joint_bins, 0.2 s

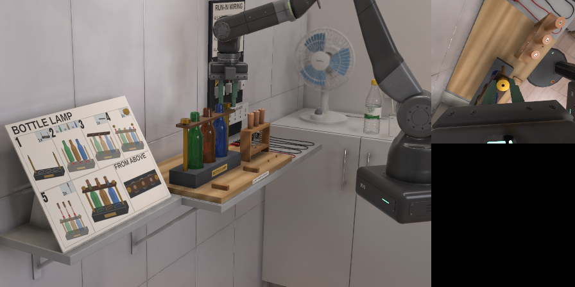R joints 28 37 72 0 70 -111, 512 -317 213, 0 0 -100, -99 12 -1, 27. Torso joints 470. Camera 1042 1489 586, -26 -93 -26, -97 26 2

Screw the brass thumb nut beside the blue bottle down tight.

129 128 127 129 129 217 1 128
